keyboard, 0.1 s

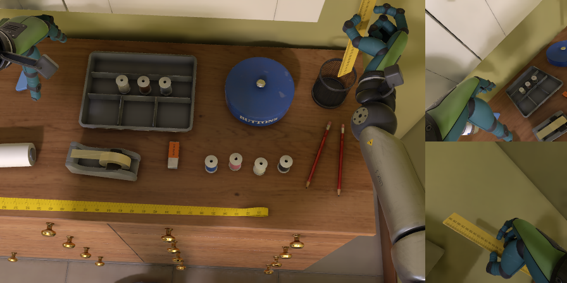R 280 725 539, -44 4 90, 90 0 44, 18, tips 17 24 107, 18 68 108, 6 45 63, -10 43 56, -22 42 51. L -279 726 425, 0 100 0, -22 0 -97, 96, tips 15 12 123, 21 -106 124, 4 -106 125, -13 -107 122, -28 -104 102. Camera 1035, 1 93 36, 100 -1 0

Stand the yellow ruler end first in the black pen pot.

R> a2 f3 w1 i1 x15 thumb 0 -2 0 index -1 2 1
